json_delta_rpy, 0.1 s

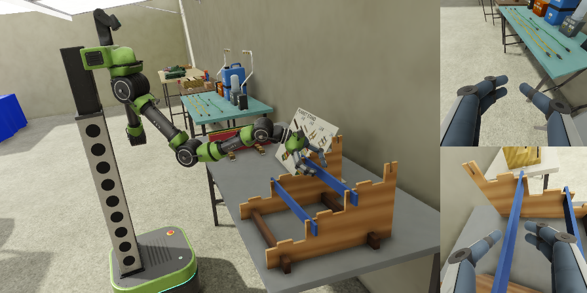R 597 -789 216, 21 -76 -61, -97 -10 -20, 37, tips 0 -28 145, 12 26 147, -12 26 147. L 282 646 272, 44 69 -57, 85 -53 0, 19, tips 0 18 146, 12 -18 146, -12 -17 147. Base. Camera -17 -1588 692, 30 89 -35, 93 -36 -12

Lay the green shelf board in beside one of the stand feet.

{"right": {"position": {"x": -0.2, "y": 8.0, "z": 4.8}, "rotation": {"roll": -0.1, "pitch": 0.8, "yaw": 0.5}, "grip": 0.23, "thumb": {"thumb_x": 0.0, "thumb_y": 8.4, "thumb_z": 0.0}, "index": {"index_x": 0.0, "index_y": -5.2, "index_z": 0.0}, "middle": {"middle_x": 0.0, "middle_y": -4.8, "middle_z": 0.2}}}
